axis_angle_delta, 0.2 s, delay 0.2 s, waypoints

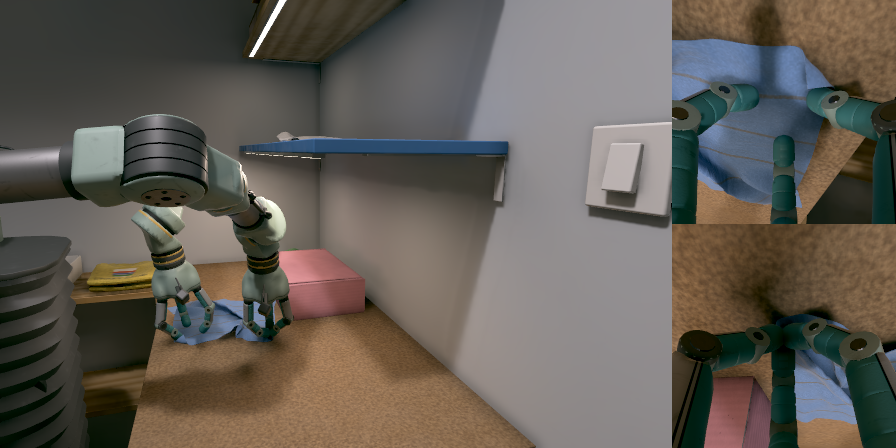R 577 -99 24, 12 23 -97, -68 72 8, 0, tips 0 -8 143, 7 3 143, -7 4 143. L 430 -10 20, 19 12 -97, -82 -53 -22, 41, tips 0 27 146, 25 -14 147, -26 -15 147. Base. Camera 354 -887 385, 42 89 -17, 90 -43 1

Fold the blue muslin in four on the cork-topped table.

right position: 0.0 0.0 0.0; gripper: 0.9; thumb: 0.0 1.5 -0.9; index: -2.1 -1.0 -1.6; middle: 2.1 -1.2 -1.6
left position: -1.3 -1.3 -0.2; rotation: 0.35 0.81 -0.46 0.1; gripper: 4.7; thumb: 0.0 0.8 0.3; index: -0.1 0.0 0.0; middle: 0.0 0.0 0.0
base: 0.1 0.0 0.0
